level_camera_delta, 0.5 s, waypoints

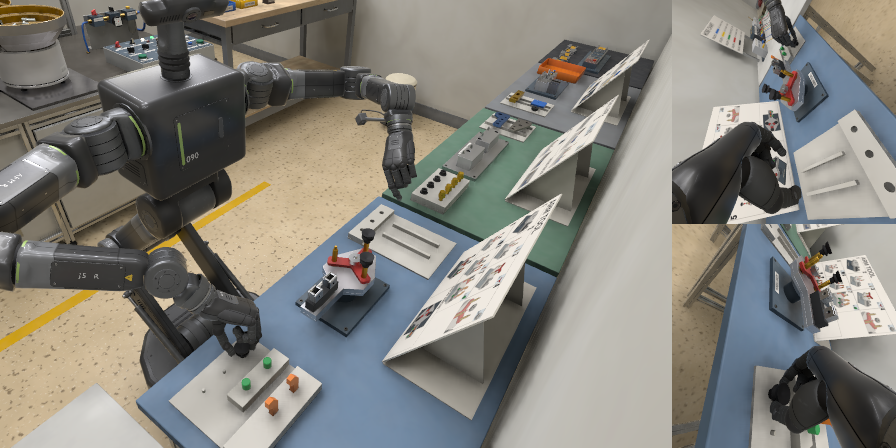R -129 734 509, 13 94 -32, 93 0 37, 13, tips 15 27 124, 15 66 125, 6 44 73, -10 40 65, -21 39 58. L 209 608 903, 39 91 -15, 36 0 93, 29, tips 15 -16 125, 15 -77 125, 7 -43 74, -10 -40 66, -22 -39 59. Base. Camera 1613, 5 63 78, 100 -7 0

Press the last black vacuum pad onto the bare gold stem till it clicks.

R501500500500500500487t501510498i501491498m500500494r500500494l500501496 L500500500500500500501t500500500i500500499m500499500r500501500l500500500 B500500500
